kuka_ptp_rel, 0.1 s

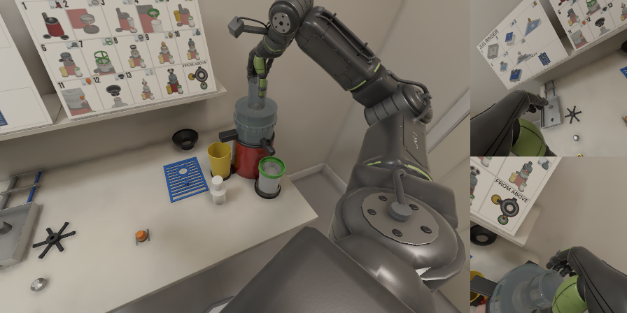R joints 78 76 -47 105 66 -96 46, 461 -451 345, 1 1 -100, 90 -44 0, 71, tips 15 3 124, 21 89 126, 4 89 126, -13 87 122, -28 91 109. L joints 124 54 -82 118 91 -95 64, 414 193 423, 0 0 -100, -100 0 0, 96, tips 15 12 123, 21 -106 124, 4 -106 125, -13 -107 122, -28 -104 102. Torso joints 415. Base. Head -40 46. Camera 84 -53 605, 53 -45 -72, -64 -77 0

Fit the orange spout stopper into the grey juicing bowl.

R: PTP_REL {A1 0.47, A2 -0.34, A3 0.19, A4 -0.25, A5 0.00, A6 -0.64, A7 -0.20}
R: GRIP(70.0)
